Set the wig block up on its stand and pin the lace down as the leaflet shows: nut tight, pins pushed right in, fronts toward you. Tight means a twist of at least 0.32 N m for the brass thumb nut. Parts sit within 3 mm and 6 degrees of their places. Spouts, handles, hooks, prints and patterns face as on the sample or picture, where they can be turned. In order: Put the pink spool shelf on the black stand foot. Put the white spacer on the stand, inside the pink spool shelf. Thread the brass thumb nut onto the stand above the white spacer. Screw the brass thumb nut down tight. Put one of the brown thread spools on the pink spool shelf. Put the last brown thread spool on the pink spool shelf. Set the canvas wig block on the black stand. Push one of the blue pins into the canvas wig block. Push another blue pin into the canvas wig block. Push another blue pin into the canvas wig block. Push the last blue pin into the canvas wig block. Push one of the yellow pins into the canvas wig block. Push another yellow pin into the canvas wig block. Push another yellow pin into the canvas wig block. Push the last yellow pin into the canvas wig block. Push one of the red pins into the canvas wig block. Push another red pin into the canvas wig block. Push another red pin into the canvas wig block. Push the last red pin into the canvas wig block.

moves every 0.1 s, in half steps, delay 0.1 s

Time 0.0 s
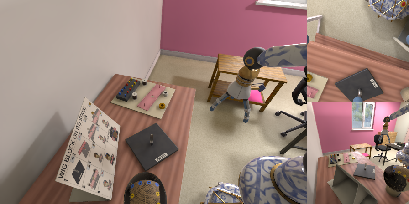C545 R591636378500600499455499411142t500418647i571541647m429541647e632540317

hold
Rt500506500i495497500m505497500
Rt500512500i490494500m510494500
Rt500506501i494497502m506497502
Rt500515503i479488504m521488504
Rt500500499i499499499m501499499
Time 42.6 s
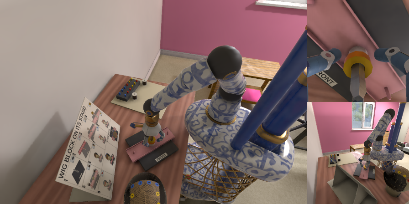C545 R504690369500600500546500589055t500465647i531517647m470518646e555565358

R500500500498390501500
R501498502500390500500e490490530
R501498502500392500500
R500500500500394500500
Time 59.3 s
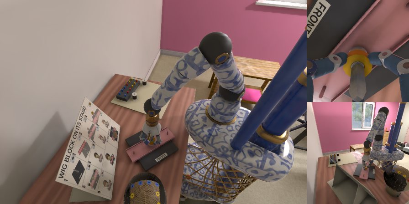C545 R504691369500600499436501576033t500475646i522512646m479513646e551561370

R502498499501564502500
R502498499500552500500
R502498499500550500500
R502498499500552500500m530476477
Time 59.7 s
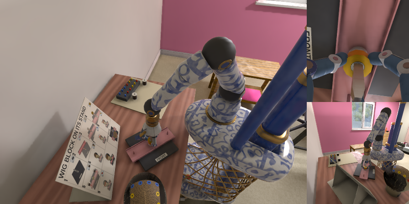C545 R504691369500600499485501599033t500476646i521513646m479513646e553563364

R502498499500552500500
R502498499502550499500
R502498499502550499500
R502498499500552500500
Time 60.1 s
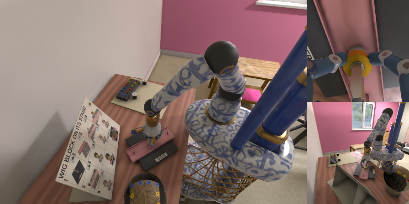C545 R504691369500600500519500598033t500475646i521513646m479513646e554564361

R502498499500552500500
R502498499500550500500
R502498499500550500500
R502498499500552500500
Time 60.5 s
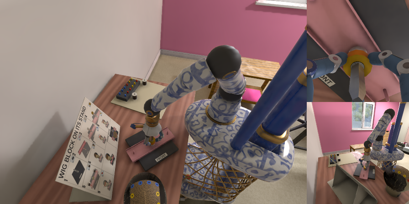C545 R504691369500600500559500581033t500475646i521512646m479513646e555566357

R500498500500552500500
R500498500500550500500
R500498500500552500500
R500498500500552500500m528474478e508514472
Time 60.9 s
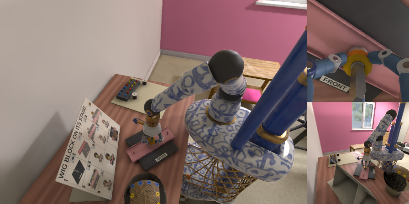C545 R505691369500600500583500556033t500475646i523511646m481514646e556567354

R500498500502550499500
R499498502502538499500i463483475m525472478
R499498502500526500500i461485475m523471479
R501500502500500500500t501530484m521470479
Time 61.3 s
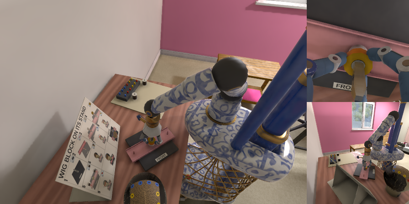C545 R505691368500600500596500529033t500475646i526508646m484516645e557570349

Rt501530484i460487475m521469479
hold
Rt501531483i460487474m521469478
hold
Rt501528486i463485477m522472480
Rt501513495i482493493m512487493
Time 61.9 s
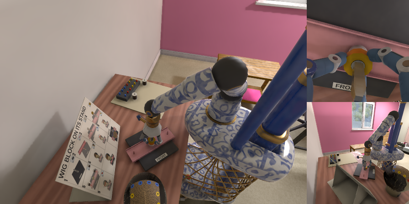C545 R505691369500600500595500532033t500475646i525509646m483515645e557569349

Rt500499500i500500501m500500501
Rt500499500i501501500m499500500
Rt500499500m498500500
Rt500499499i501501499m498500499
R500500500t500497500i503502500m497501500
Rt500494500i504505500m491501500
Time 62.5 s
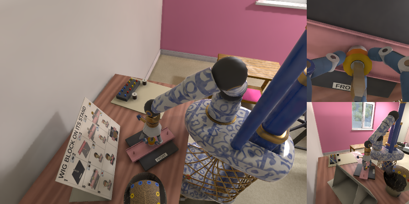C545 R505691369500600500595500531039t500471647i527509646m481517646e557570349

Ri502506500m490500501
R500492500t500498500i500505500m493500501
R500482500
R500464500m499499500
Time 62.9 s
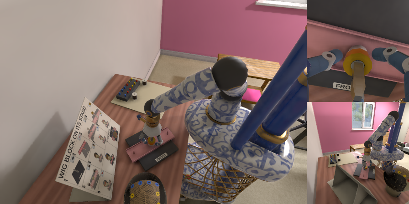C545 R505690369500600500595500531050t500467647i529515647m472517647e558569349

R500450500
R501444502
R501446504
R500454519500496500500
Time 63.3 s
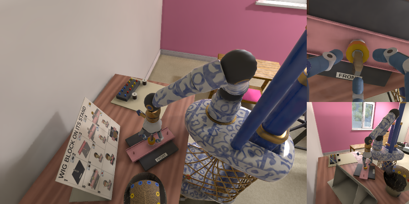C545 R505679369500600500595500531050t500467647i529516647m472516647e565563352

R500464540500494500500
R495470566499494498500
R491470586499492498500
R483474600500490500500
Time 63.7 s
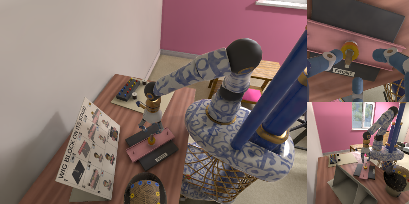C545 R504672377500600500594500534050t500467647i529516647m472516647e565559357

R476482604502488499500
R467494604502488499500
R462506602500490500500
R458514601500490500500e432530538
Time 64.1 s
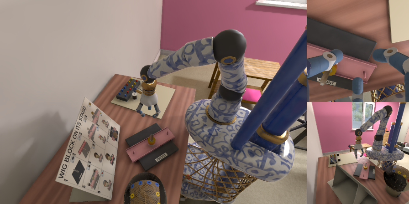C545 R499668399500600500591500542050t500467647i529516647m472516647e557558368

R457520599500488500500e428536539
R457526597501488502500e431538548
R456530595501490502500
R456532595501490502500
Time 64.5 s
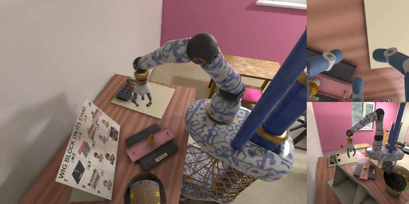C545 R488674424501600499586500550050t500467647i529516647m472516647e537568381

R459532596501490502500
R461532598501490502500
R463532597501488502500
R468530585501490502500
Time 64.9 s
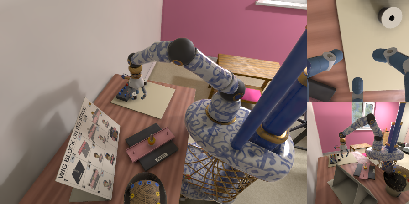C545 R479681445501600498582500557050t500467647i529516647m472516646e526580396

R476524570501492502500
R484520549
R491518526
R497510509503498501500
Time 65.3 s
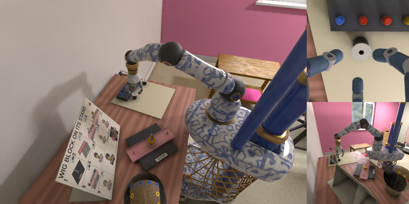C545 R475686458501600498579500561050t500467647i529516647m472516646e522586405

R499502503
R499500498501500502500
hold
hold
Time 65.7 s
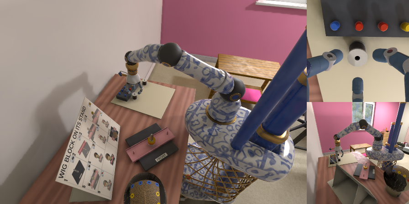C545 R474687459500600499579501562050t500467647i529516647m472516646e522587405

R500504500
R500514500
R500524500
R500534500
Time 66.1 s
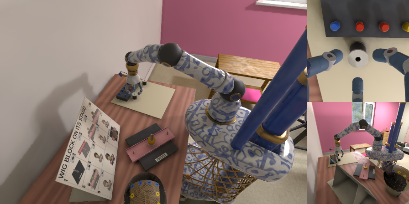C545 R474689459500600499579501562050t500467647i529516647m472516646e521589406

R500532500
R500526500
R500514500
R500504500
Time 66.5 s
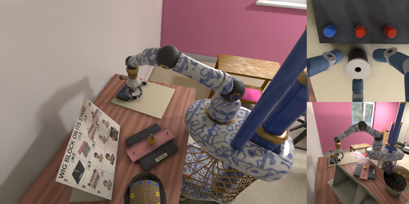C545 R474696459500600499579500562050t500467647i529516647m472516646e520592407

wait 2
Rt500501500i499500500m501500500
Rt500507500i494497500m506497500
Rt500512500i489495500m510494500
Rt500512500i489494500m510494500
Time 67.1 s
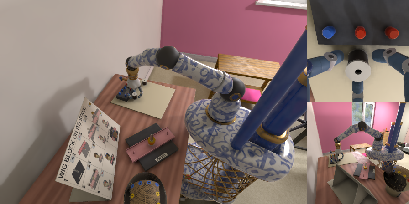C545 R474696459500600499579501562039t500473647i525514647m476514647e520592407

Rt500502499i497499499m503498499
Rt500506497i492495496m508496496
Rt500511495i486492493m514492493
R500498500t500513494i484491492m516491492
